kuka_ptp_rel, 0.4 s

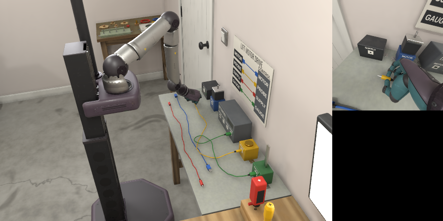R joints -28 69 0 110 7 -44 38, 483 235 34, 7 42 -91, 99 -16 0, 0, tips 18 35 106, 20 56 108, 6 45 63, -10 42 56, -22 41 51. Torso joints 826. Base. Camera 83 -1287 1044, 12 82 -56, 98 -19 -7

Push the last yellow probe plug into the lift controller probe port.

PTP_REL {A1 -0.39, A2 -3.30, A3 -1.81, A4 4.16, A5 13.82, A6 0.22, A7 2.74}
GRIP(0.3)
SET_thumb({thumb_x 1.4, thumb_y 5.7, thumb_z -3.2})
SET_index({index_x 1.5, index_y -4.1, index_z -3.4})
